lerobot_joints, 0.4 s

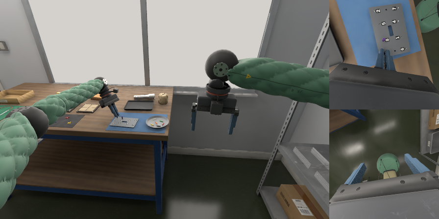R joints 96 36 -81 118 -81 99 -98, 639 -48 230, 0 0 -100, 0 -100 0, 110. L joints 82 39 -82 40 112 -97 -110, 983 485 30, -19 -47 -86, -93 38 0, 4. Torso joints 616. Camera 155 20 551, 86 17 -47, 19 -98 0
{"right_j1.pos": 95.7, "right_j2.pos": 36.4, "right_j3.pos": -81.2, "right_j4.pos": 117.7, "right_j5.pos": -80.7, "right_j6.pos": 98.6, "right_j7.pos": -97.6, "right_grip.pos": 100, "left_j1.pos": 81.7, "left_j2.pos": 38.6, "left_j3.pos": -82.1, "left_j4.pos": 39.8, "left_j5.pos": 111.8, "left_j6.pos": -97.0, "left_j7.pos": -110.4, "left_grip.pos": 4, "t1.pos": 616.0}

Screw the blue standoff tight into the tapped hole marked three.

{"right_j1.pos": 95.7, "right_j2.pos": 36.4, "right_j3.pos": -81.2, "right_j4.pos": 117.7, "right_j5.pos": -80.7, "right_j6.pos": 98.5, "right_j7.pos": -97.7, "right_grip.pos": 100, "left_j1.pos": 81.7, "left_j2.pos": 38.6, "left_j3.pos": -82.1, "left_j4.pos": 39.8, "left_j5.pos": 111.9, "left_j6.pos": -97.0, "left_j7.pos": -110.3, "left_grip.pos": 17, "t1.pos": 616.0}
